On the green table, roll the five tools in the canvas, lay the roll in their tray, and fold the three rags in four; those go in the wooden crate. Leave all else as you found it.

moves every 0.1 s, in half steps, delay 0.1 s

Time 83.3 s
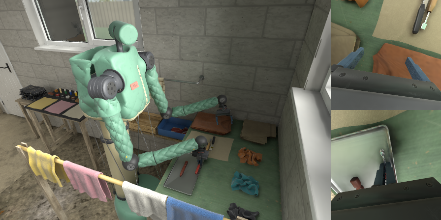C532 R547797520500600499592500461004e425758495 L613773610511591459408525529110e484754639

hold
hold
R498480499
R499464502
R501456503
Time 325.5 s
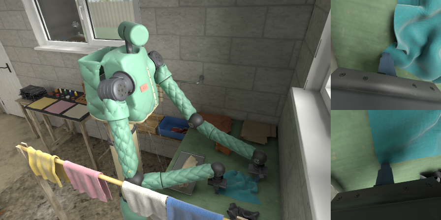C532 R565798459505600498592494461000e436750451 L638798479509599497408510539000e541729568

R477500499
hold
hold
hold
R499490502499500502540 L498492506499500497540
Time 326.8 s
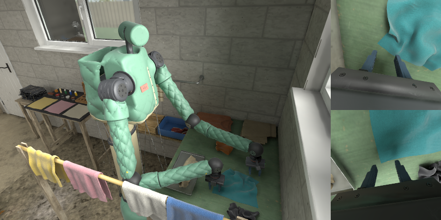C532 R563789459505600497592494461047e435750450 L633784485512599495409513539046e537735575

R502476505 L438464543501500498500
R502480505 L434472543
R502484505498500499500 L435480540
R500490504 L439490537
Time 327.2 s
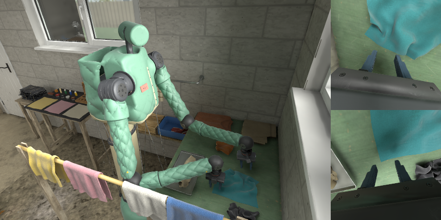C532 R564785460506600498592493461047e435750449 L620778493513599495409514539046e527743585

R500492504 L438498532501500503500
R500492504 L438502532
R499494506 L438502532501500503500
R499496506 L436502531501500503500e460520522
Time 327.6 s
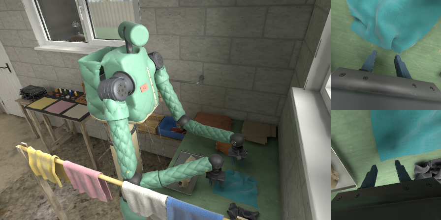C532 R564784460506600497592493461047e436749449 L607778499512599495409513539046e519749593

R500494504 L435506531e456520520
R500494504 L433508530501500503500
L440508529501500503500
R500498504 L459506519
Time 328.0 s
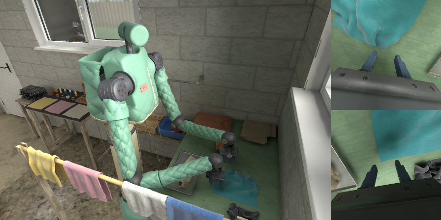C532 R564783461506600497592493461047e437750450 L593779506511599496409511539046e507754602

L483502510
hold
hold
hold
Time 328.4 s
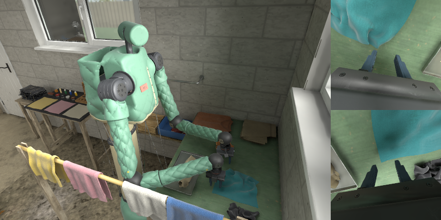C532 R564783461506600497592493461047e437750450 L591780507510599496408511539046e505755603

hold
L500496504
R498496506 L499496508
hold
hold
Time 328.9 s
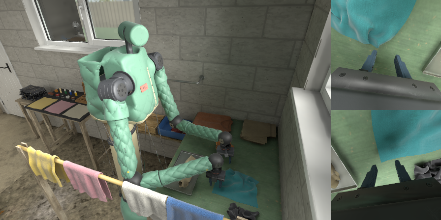C532 R564783461506600497592493461047e437750450 L591780507510599496408511539046e505755603

hold
R500508500 L513512495501500503504
R498518499 L527526488500500504500
R496524498 L532530486500500504500
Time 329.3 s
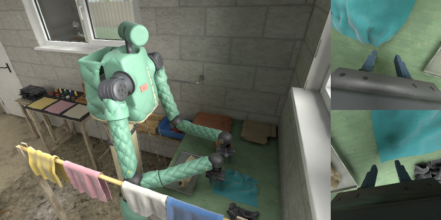C532 R564785461506600497592493461047e436750450 L592782507509600497408510539046e507754601

R495522496501502503500 L524530489502500505500
R496520498 L519528491
R497518501 L513524495501500503500
R497518503 L507524499501500503500
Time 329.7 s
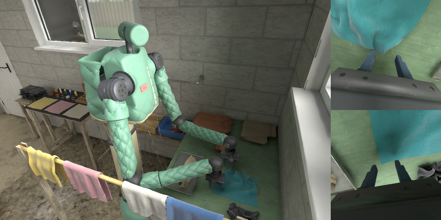C532 R564789460505600498592494461047e436750450 L597788504506600498408506539050e510753598

R497516501 L502522501
R499516502 L500522500
R501516503 L499520502
R501516503499500502500 L499520502
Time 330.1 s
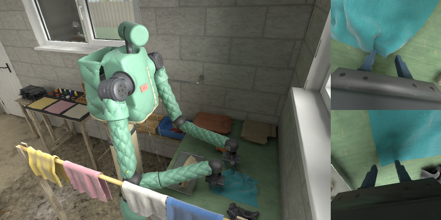C532 R563794460505600498592494461047e435750451 L599794503505600499408505539050e511752597

R500514500 L499518502e501498487
R499514502 L499516502
R499512502 L499514502
R499506502
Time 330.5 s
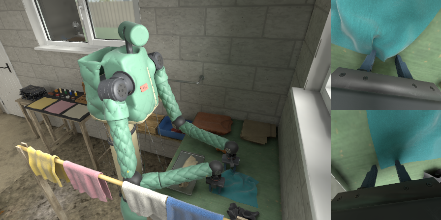C532 R564798460504600497592495461047e435750451 L599798503505600499408505539050e510752597

hold
L500504504500500500500
hold
R499500502500500500497 L498504504500500500497
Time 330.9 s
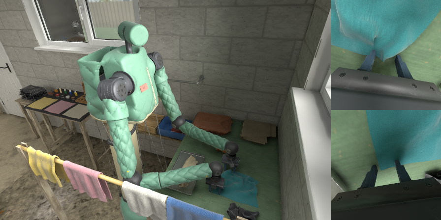C532 R564798460504600497592495461047e436750451 L599798503504600499408504539051e510752597

Re509502508
R499500502500500500497 L498504504501500498497
R501498503500500500497 L501502503501500498497
R501498503500500500497
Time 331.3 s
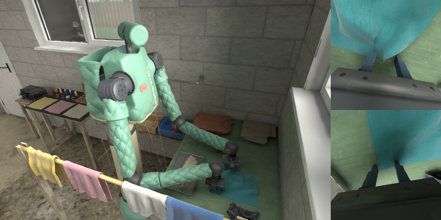C532 R563798460504600498592496461041e436751452 L598798503504600499408504539046e510752596

R501498503501500498497 L501502503498500499497
hold
R499498502498500499497 L500502504500500500497
hold
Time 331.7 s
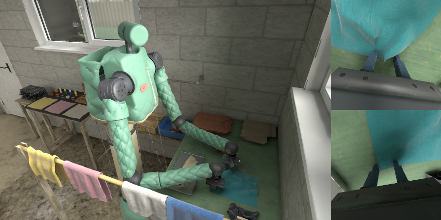C532 R564798460504600498592496461035e436751452 L599798503504600498408504539040e510752597

R499498502500500500497 L500502504501500498497
hold
R499498502500500500497 L498502504500498500497
hold
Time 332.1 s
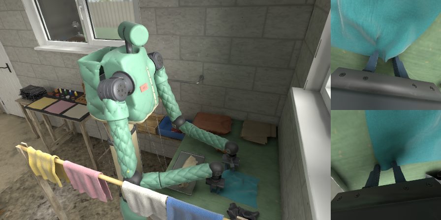C532 R564798460504600498592496461029e436751452 L599798503505600499408505539035e510752597

R499498502498500499497 L498502504500500500497
hold
R498498504500500500497 L498502504500500500497
hold
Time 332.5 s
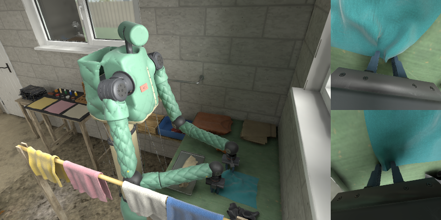C532 R564798460504600498592495461026e436751452 L599798503505600498408505539032e510752597

R499498502500500500497 L498502504502500501497
hold
R499498502500500500497 L497502503500500500497
hold
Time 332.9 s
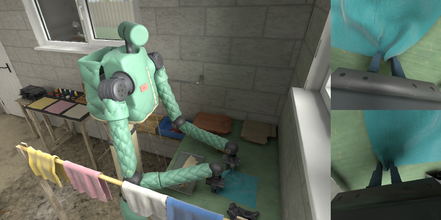C532 R564798460504600498592495461020e436751452 L599798503505600499408505539026e511752597

R497498501500500500497 L497502503499500502497
L498502504501500503500
R499498502500500500497 L498502504502500501497
hold
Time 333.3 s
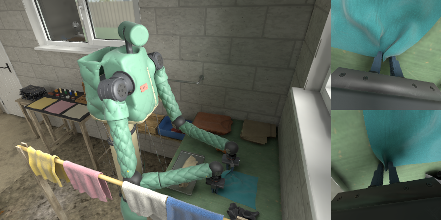C532 R564798460504600498592495461014e435751452 L599798503505600498408505539021e510752597

R498498504500500500497 L496504505499500502497
hold
R499498502500500500497 L497504503502500501497
L498504504502500501500
